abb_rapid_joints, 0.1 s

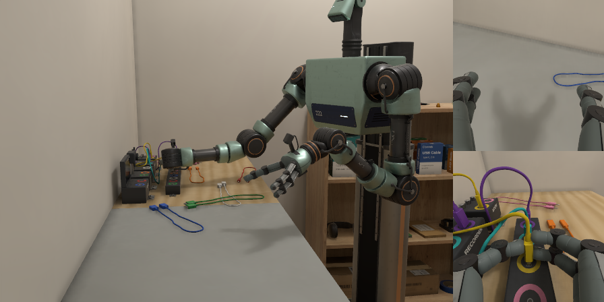R joints 37 9 52 112 105 3, 516 -534 860, -35 -90 -25, -93 36 3, 4, tips 0 -11 130, 12 10 130, -12 10 131. L joints -9 -1 137 0 -62 90, 532 236 940, 91 0 -41, 0 -100 0, 126, tips 0 75 145, 12 -74 147, -12 -74 147. Torso joints 641. Base. Camera 1104 1249 1228, -41 -89 -17, -91 42 -1
T_ROB_R: MoveAbsJ [36.8,9.1,51.7,112.4,104.9,3.5], vmax, fine, tool0;
T_ROB_R: g_MoveTo 4.2;
T_ROB_R: Set_thumb [0.0,-11.2,129.7];
T_ROB_R: Set_index [11.5,10.3,130.4];
T_ROB_R: Set_middle [-11.5,9.8,131.3];
T_ROB_L: MoveAbsJ [-9.3,-0.8,136.8,-0.2,-61.8,89.5], vmax, fine, tool0;
T_ROB_L: g_MoveTo 126.1;
T_ROB_L: Set_thumb [0.0,75.1,145.4];
T_ROB_L: Set_index [11.5,-74.1,146.5];
T_ROB_L: Set_middle [-11.5,-74.1,146.5];
Set_torso [641.2];
Set_base [0.0,0.0,0.0];

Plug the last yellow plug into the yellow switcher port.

T_ROB_R: MoveAbsJ [37.3,9.0,50.0,112.6,104.5,4.5], vmax, fine, tool0;
T_ROB_R: g_MoveTo 0.0;
T_ROB_R: Set_thumb [0.0,4.8,118.7];
T_ROB_R: Set_index [11.5,-1.8,123.2];
T_ROB_R: Set_middle [-11.5,-5.2,122.3];
T_ROB_L: MoveAbsJ [-9.2,-1.0,136.7,-0.3,-61.8,89.3], vmax, fine, tool0;
Set_base [0.0,-0.1,0.0];
